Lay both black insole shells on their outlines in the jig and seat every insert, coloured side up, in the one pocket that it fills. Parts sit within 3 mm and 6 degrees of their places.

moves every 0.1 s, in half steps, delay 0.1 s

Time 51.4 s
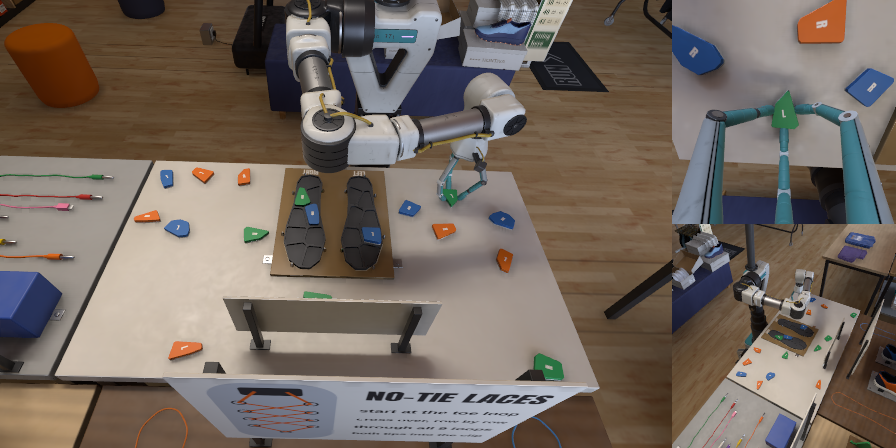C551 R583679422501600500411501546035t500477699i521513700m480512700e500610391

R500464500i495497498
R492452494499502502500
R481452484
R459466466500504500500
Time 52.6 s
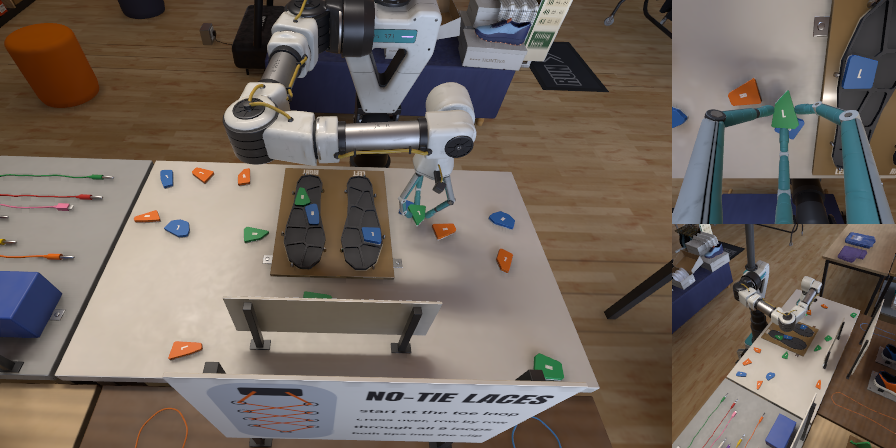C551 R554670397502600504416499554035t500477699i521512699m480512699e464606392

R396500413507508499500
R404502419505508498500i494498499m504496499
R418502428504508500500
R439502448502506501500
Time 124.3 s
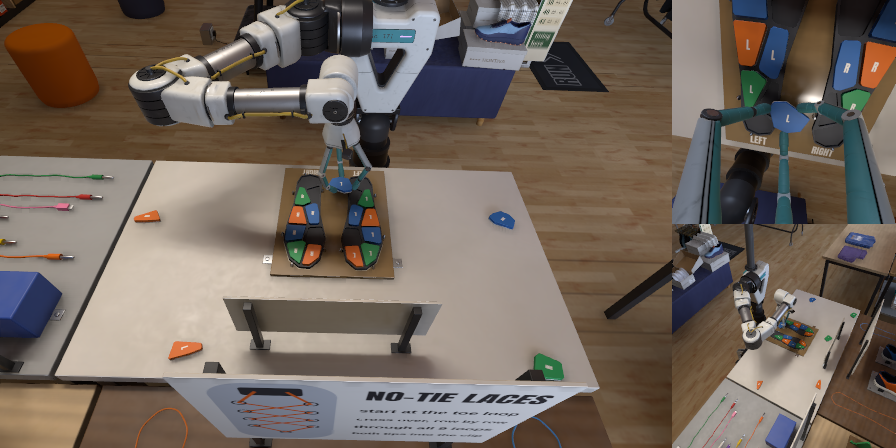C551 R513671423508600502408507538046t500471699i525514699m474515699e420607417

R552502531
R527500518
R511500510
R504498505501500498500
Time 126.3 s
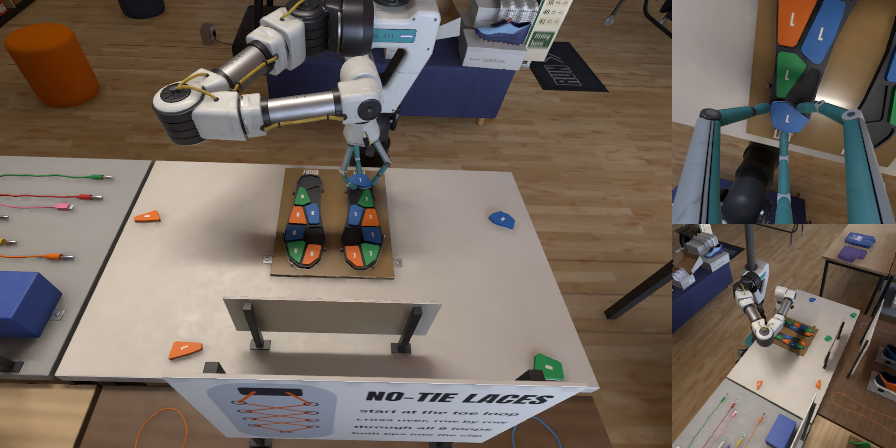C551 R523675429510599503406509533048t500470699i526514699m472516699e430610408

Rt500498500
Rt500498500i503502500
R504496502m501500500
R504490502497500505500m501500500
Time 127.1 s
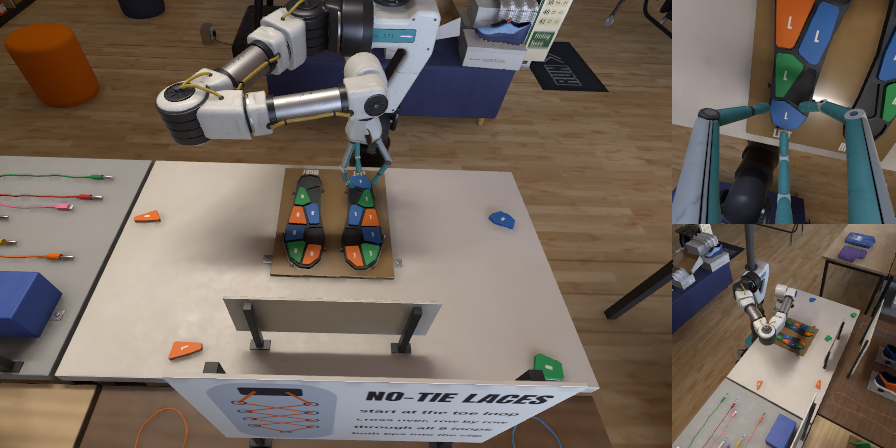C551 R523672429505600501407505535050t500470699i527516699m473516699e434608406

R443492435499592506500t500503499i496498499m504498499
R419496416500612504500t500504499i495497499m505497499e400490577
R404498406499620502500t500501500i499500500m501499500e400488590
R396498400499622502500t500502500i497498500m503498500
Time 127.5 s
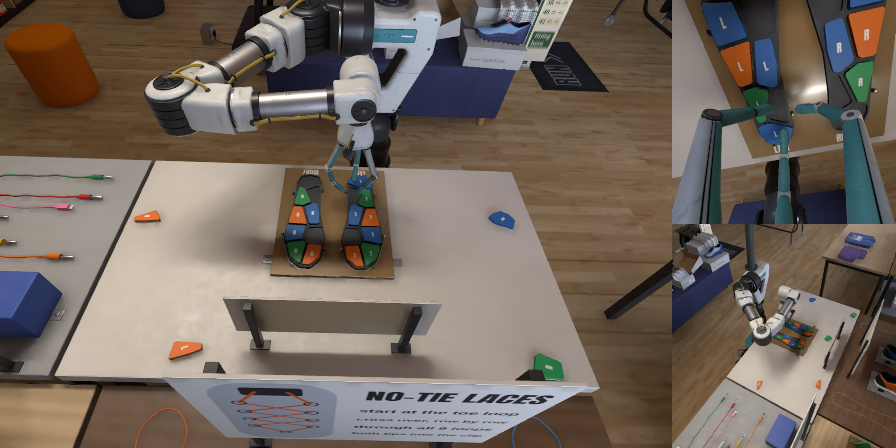C551 R514671418501600500435500576038t500474698i522513698m478513699e425605412

R392498400499622502500t500498501i502501501m498501501
R391498401499622502500
R391498401499624502500
R391498401499624502500
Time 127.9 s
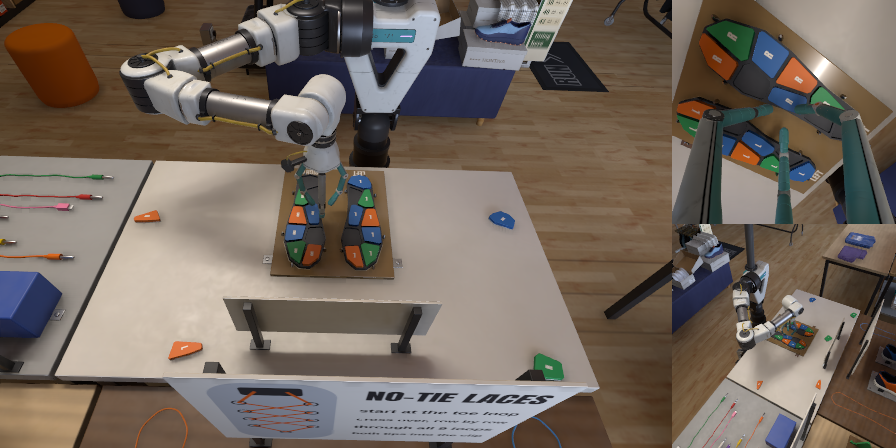C551 R494671400500600501506499600039t500474699i522513699m478513699e410604428

R391498401499624502500e469492547
R394498400499622502500
R395496399497620501500
R396496395496610503500
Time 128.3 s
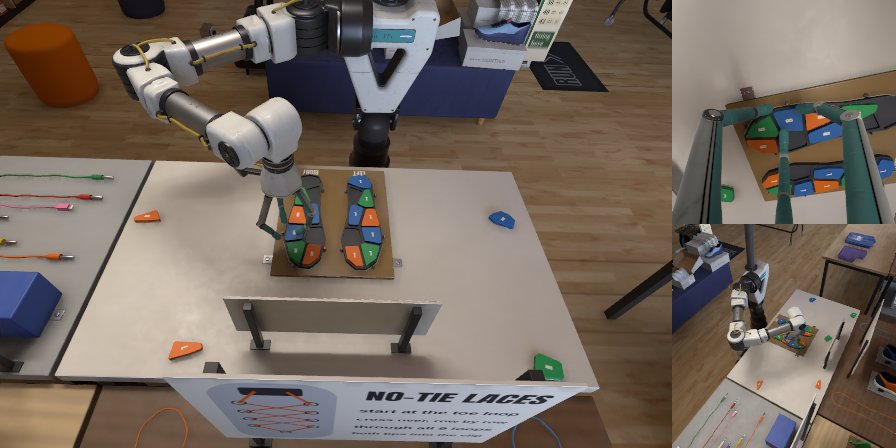C551 R474671382500600501574499567041t500473700i523513699m477513699e405603436

R399498394498594504500
R404498390499562502500
R407498387499534502500
R411496385
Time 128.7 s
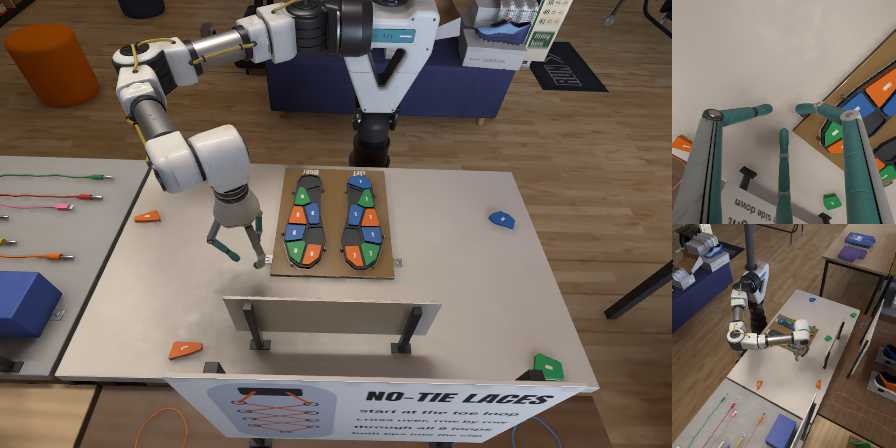C551 R455671362500600501599500513041t500473700i523513699m477513699e405604435

R417496381e541492442
R424498376
R432500373
R443506379
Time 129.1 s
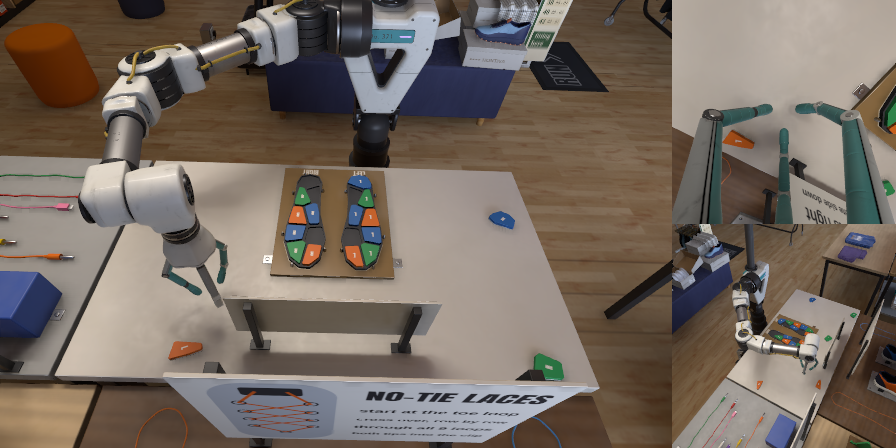C551 R439671340501600502600499507041t500473700i523513699m477513699e413603425

R456514392496498503500
R471516420
R482512448
R493506474
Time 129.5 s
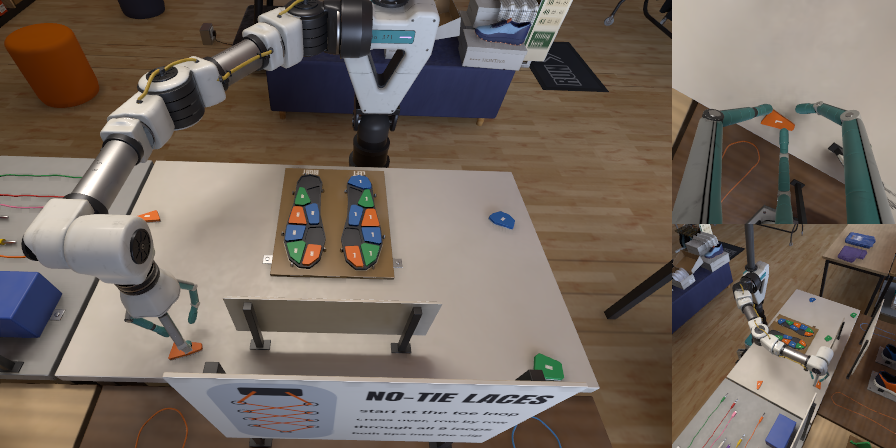C551 R430674321501600502600499507041t500473700i523513699m477513699e428602410

hold
hold
hold
hold
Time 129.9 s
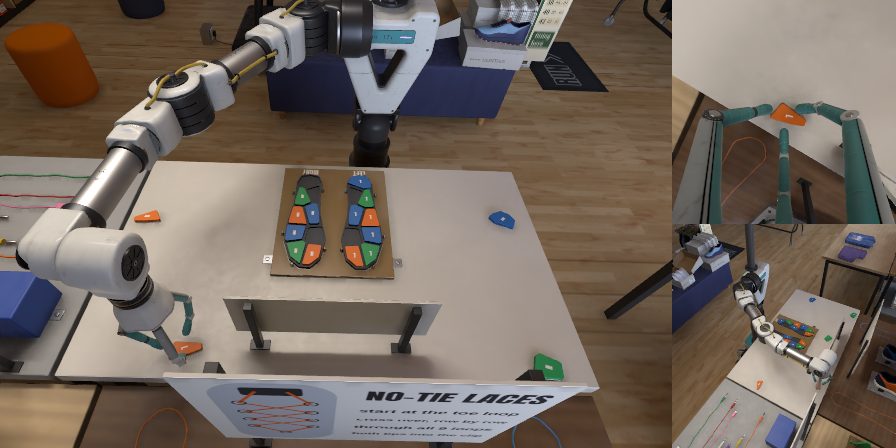C551 R429675317500600501600500508041t500473700i523513699m477513699e432602407

R504500502
R506506501
R506516501
R505522503
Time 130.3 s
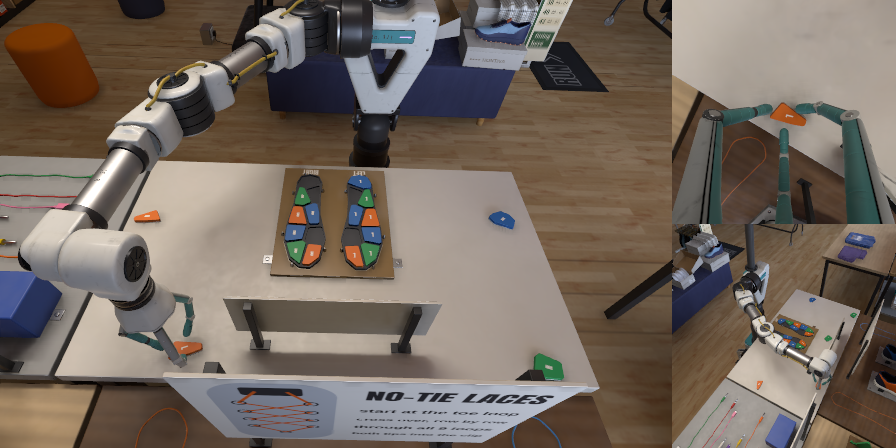C551 R429676316500600500600500508041t500473700i523513699m477513699e432603407

R503518504
R503512504t500503500i498499500m502499500
Rt500505500i496498500m504497500
Rt500505500i496498500
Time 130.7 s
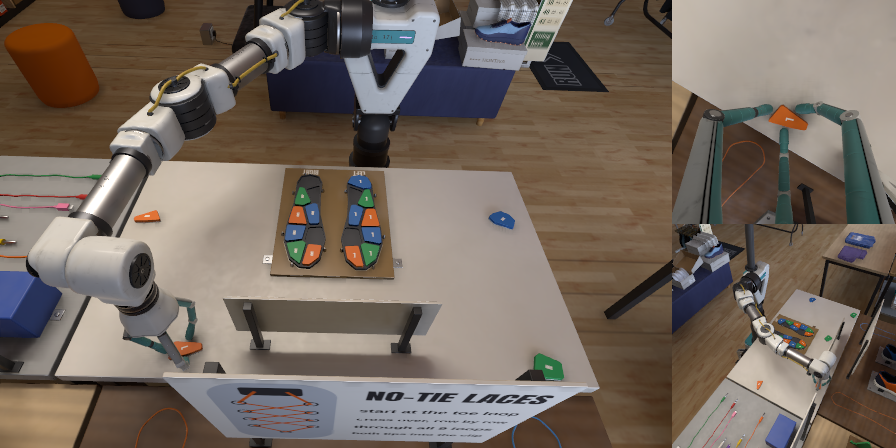C551 R429679316500600500600500508038t500475700i522513699m478513699e432604407

Rt500505500i496498500m504497500
Rt500505500i496498500m504498500
Rt500501500i496497500m505498500
Rt500503499i496497499m505498499
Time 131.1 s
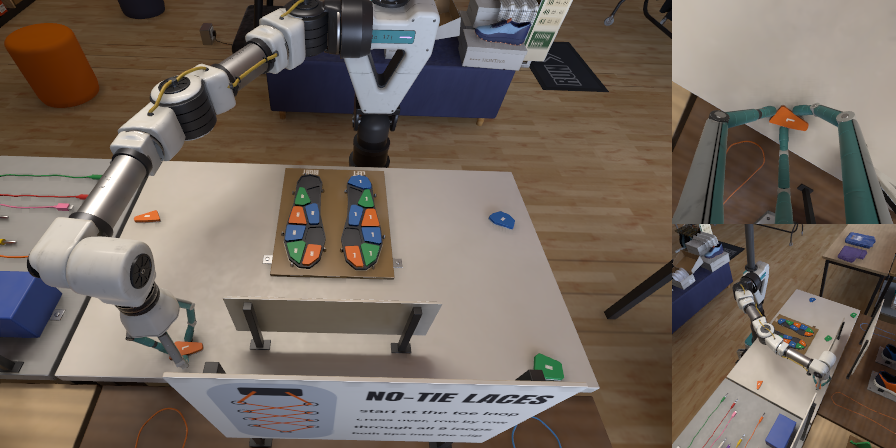C551 R429679316500600500600500508029t500480700i519511700m482510700e432605407

Rt500504499i495497498m506497498
R503494504m505497498
R503478504t500504499
R504460506500496500500
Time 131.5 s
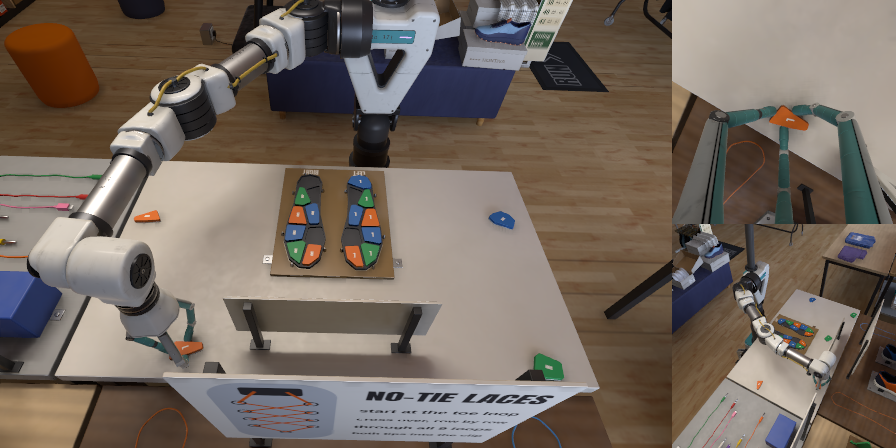C551 R429679316500600500600500508028t500480700i518510699m483510700e432605407

R506448514500486500500
R510448530500470500500
R517462554500442500500
R528480577500416500500
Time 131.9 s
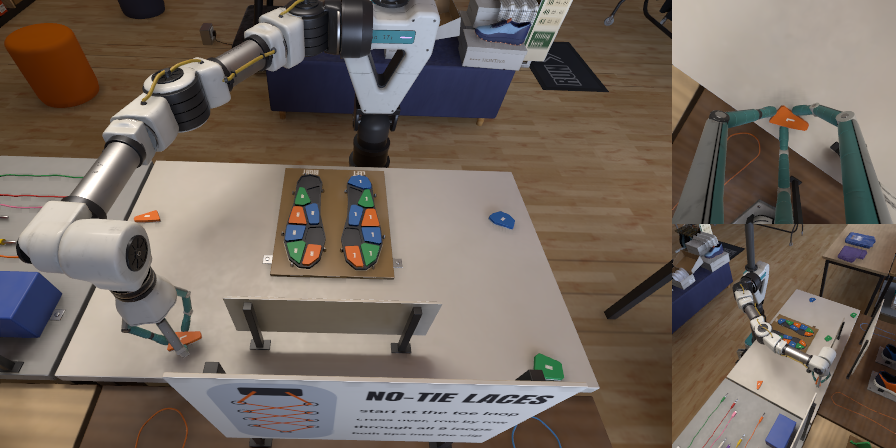C551 R430671319499600500598500520028t500480700i518510699m482510700e430601408

R537492602500400500500
R546496616501392498500
R551496623501390498500
R556496623503388499500
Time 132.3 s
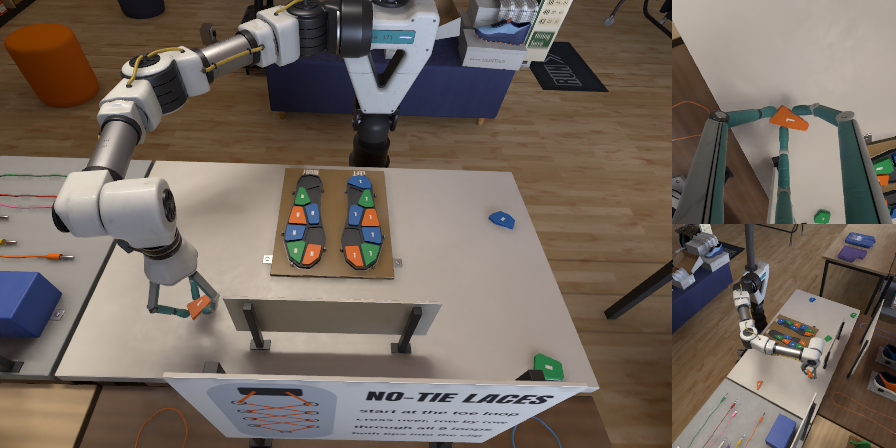C551 R436670337499600499569501573028t500480700i518510699m482510700e415602422

R562498620503388499500
R566498617503388499500e458498564
R569498614503390499500
R572496613503390499500
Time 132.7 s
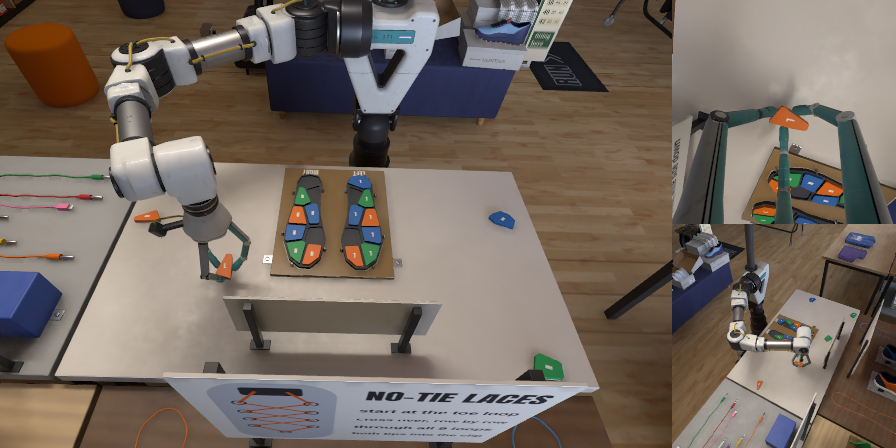C551 R447670358499600499506501600028t500480700i518510699m482510700e405602435

R578498610503390499500
R580498606503388499500i494499499m505496498
R584498604503388499500
R587498601503390499500
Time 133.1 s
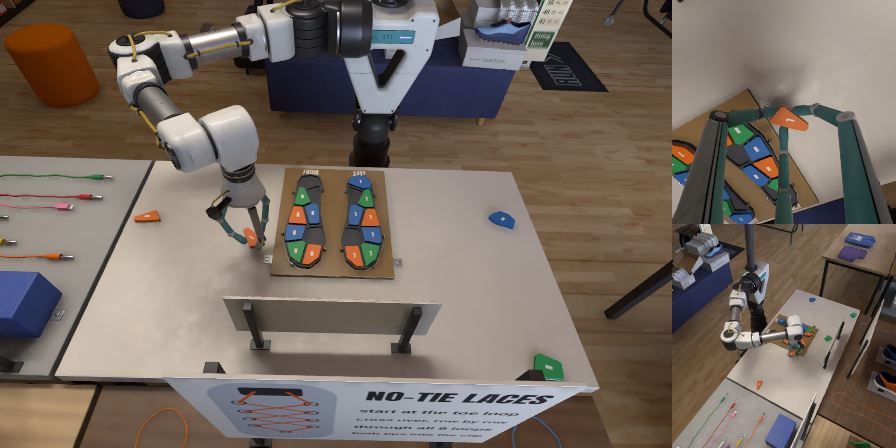C551 R461670377499600499441501581028t500480700i518511700m482510700e401602443

R592496597504390497500i496497498m506497498e500498500
R595496591505390494500e505498489
R597498586505390489500e513502480
R599500582508390484500e513510475
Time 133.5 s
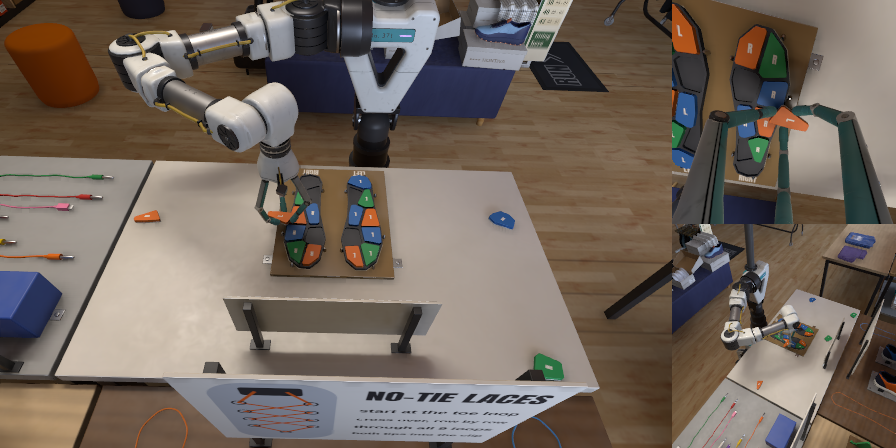C551 R477670394501600500403501524028t500480700i518511699m482510700e401602442

R601500579507390481500
R606498574507390477500
R609498572504390475500
R610498566500392473500
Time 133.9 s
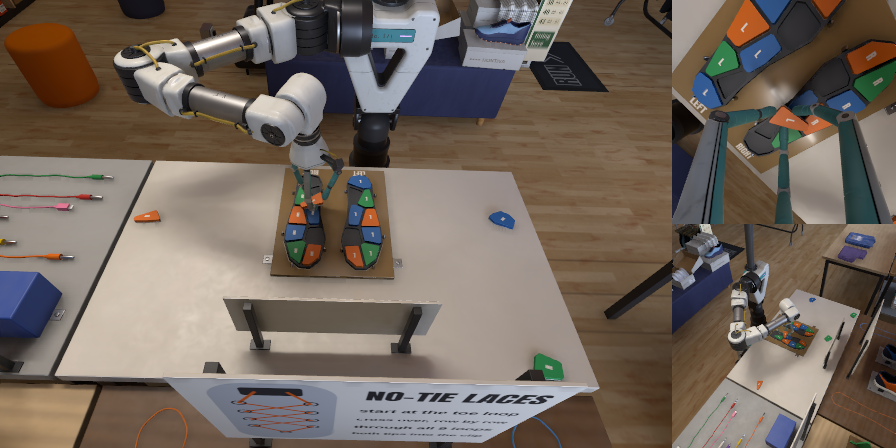C551 R496670409510599508410513458028t500480700i518511699m482510699e405604435

R603500557495394475500e544520446
R593502547491400478500e545516447
R571504537490420484500
R548504525492442489500
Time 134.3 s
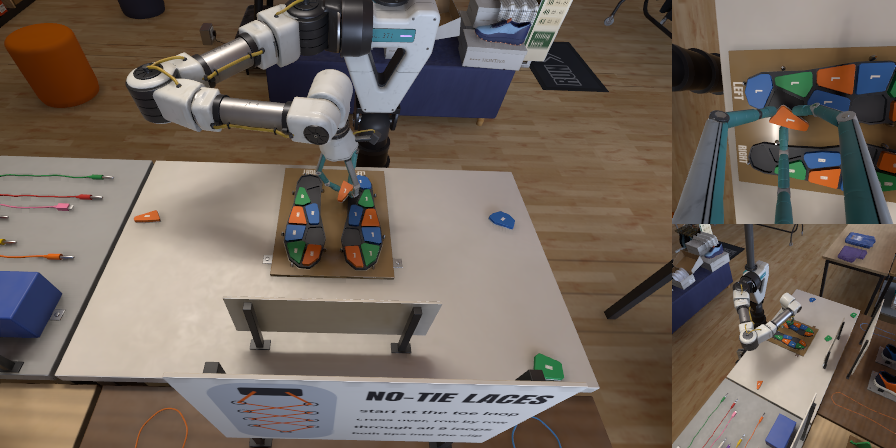C551 R514670419517598514456520412028t500480700i518511699m482510699e414608423

R525500513496468494500
R511498505
hold
hold
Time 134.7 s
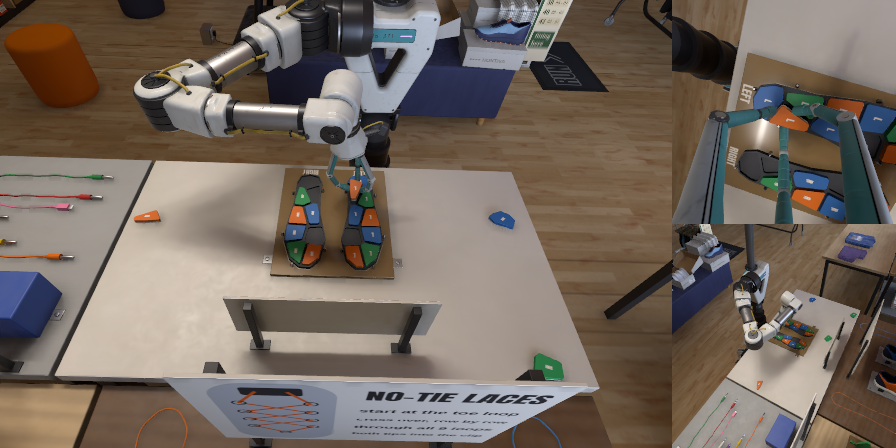C551 R518671421517597515475519405028t500480700i518511699m482510699e419610419

R501502503
R501506503
R501510503
R502512501
R500510500
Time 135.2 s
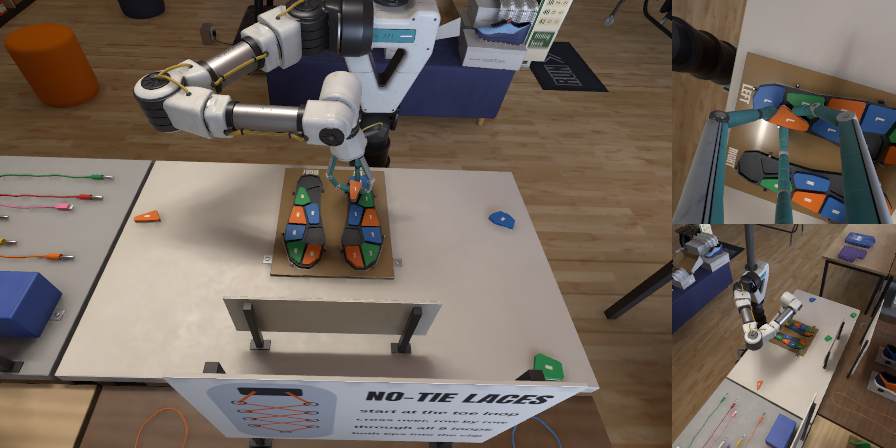C551 R518672421517597515475519405028t500480700i518511699m482510699e418610419

R500506500
R498502499
R498500499t500503499i496499499m504498498
Rt500501500i499500500m501499500
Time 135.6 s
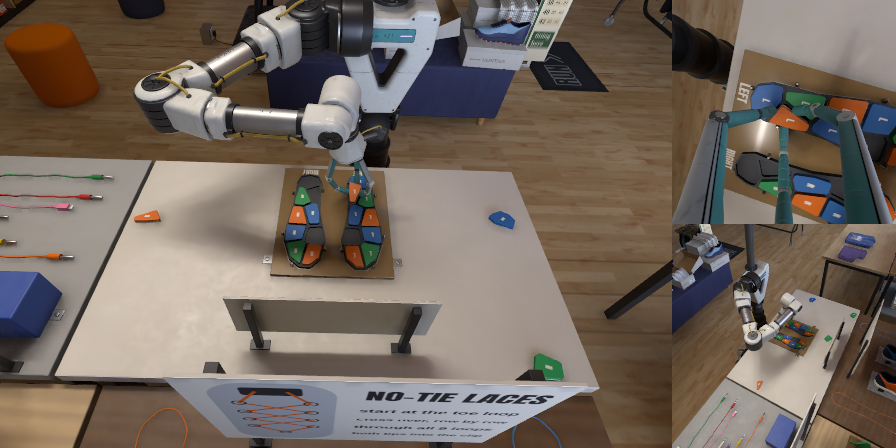C551 R518674420517597515475519405028t500480700i518511699m482510699e418611420

Rt500499500i501500500m499500500
R502498501t500498500i501500500m499500500
Rt500498500i502501500m498501500
Rt500497500
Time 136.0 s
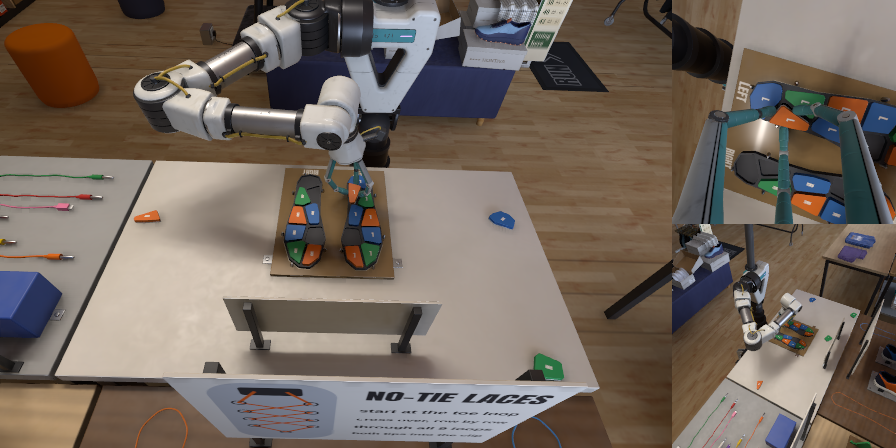C551 R517674420517597515475519405031t500479700i519511699m481510700e418611420

Rt500497500i502501500m498502500
Ri501500500
R504496502499500502500t500499500
R504492505495500506500
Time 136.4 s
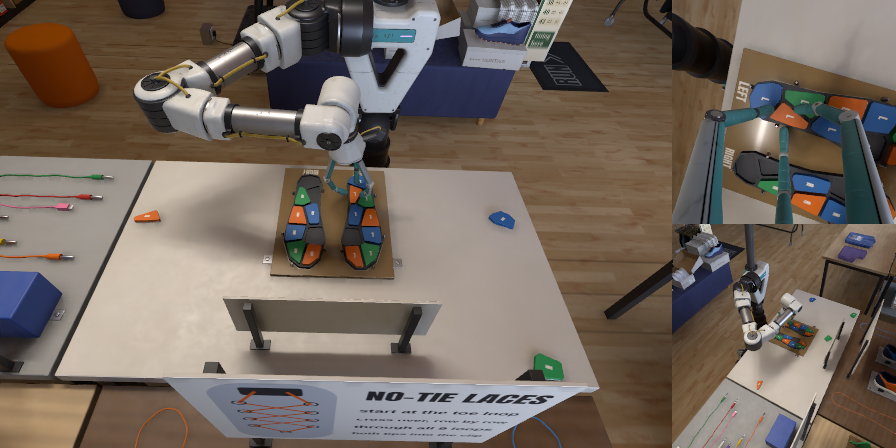C551 R517674420517597515475519405036t500476700i522512699m479512700e418611420

R503486504489502512500t500497500i502502500m498501500
R494482504487504516500
R478480500487508516500m498501500
R448486496490514515500
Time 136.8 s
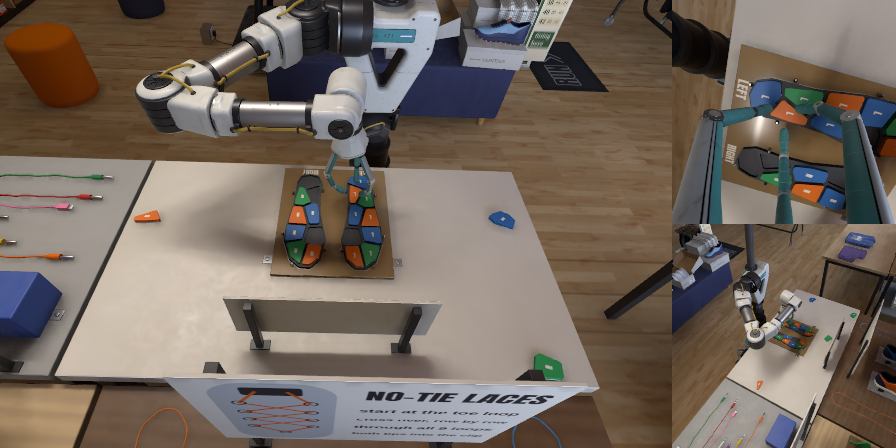C551 R516672420511599509472512405041t500473700i523514699m477513700e421609416

R419490492491520513500
R390496486491524513500
R373498484492526512500e406480622
R365498482494526508500
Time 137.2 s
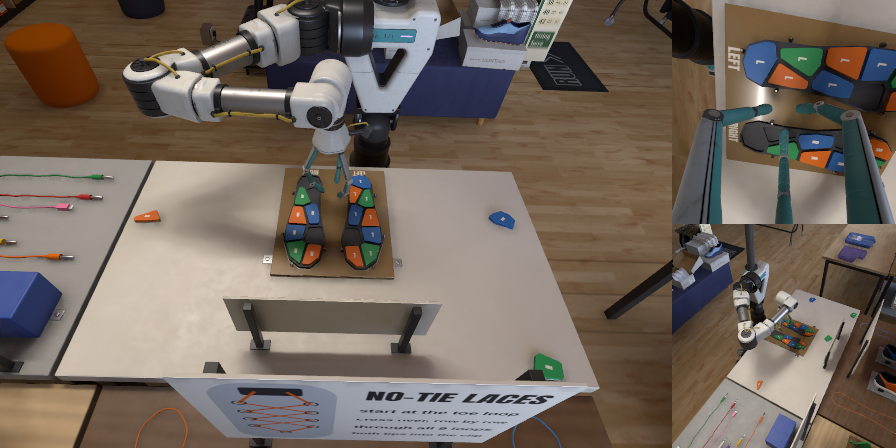C551 R500670417503600503460504408042t500473700i524514699m476514700e413605425

R362498483497526505500
R363498482498526504500
R362498481498526504500
R362498481499526502500
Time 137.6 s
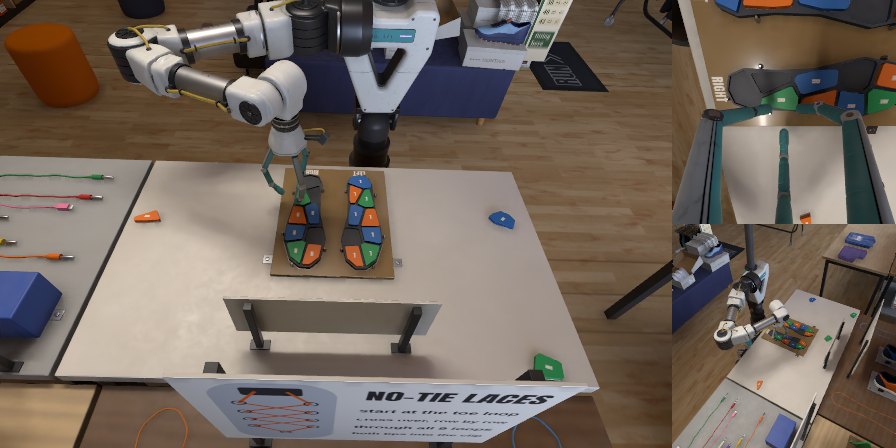C551 R475671413501600500446501416042t500473700i524514699m476514700e397603451

R362498481499526502500
R362496481499526502500
R362496481499526502500
R362498481501526503500
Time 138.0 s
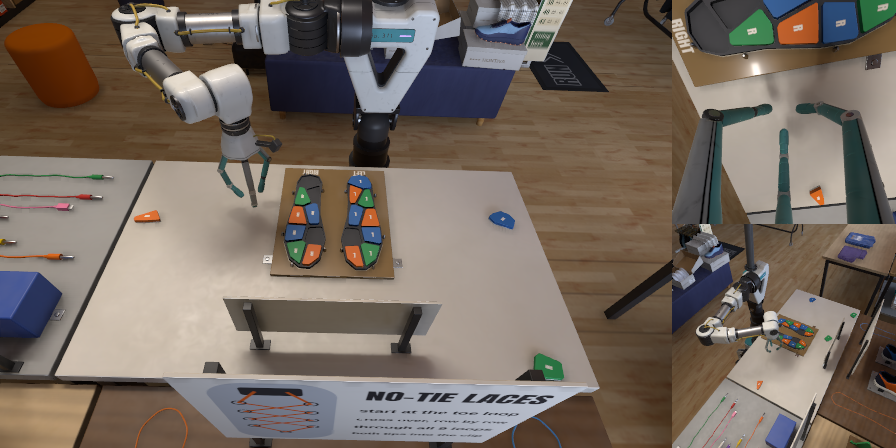C551 R449671410501600500433501426042t500473700i524514699m476514700e391600475

R362498481501526503500
R362498479499528502500
R362498481499528502500e499500542
R362498481499526502500
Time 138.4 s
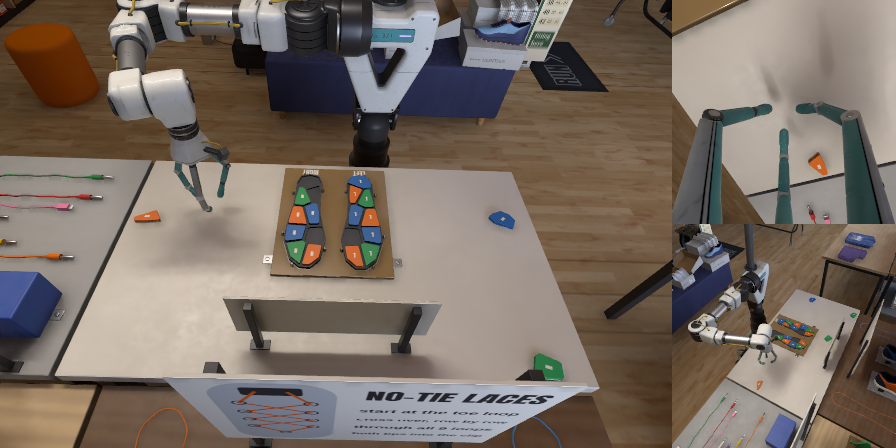C551 R424671406501600501421501438042t500473700i524514699m476514700e391598487

R363500482499526502500
R374508483499526502500
R390514486499524502500
R420516490498520504500
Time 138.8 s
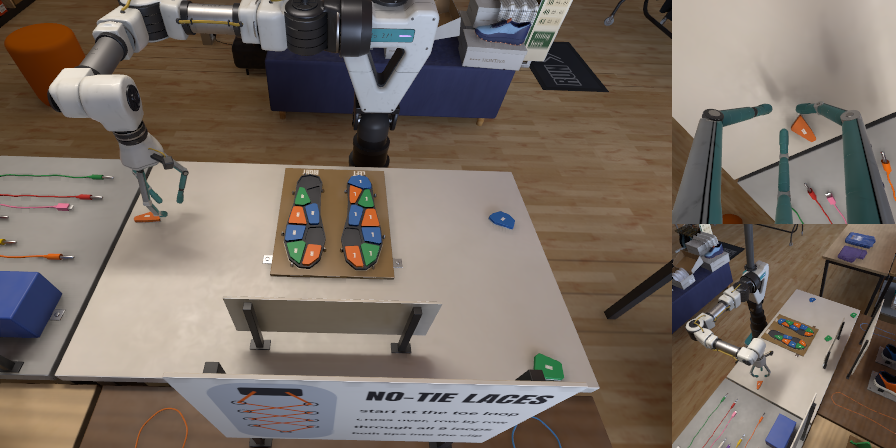C551 R400672402502600501412502452042t500473700i524514699m476514700e391598491

R447514493498514504500
R475508496
R491502500
hold
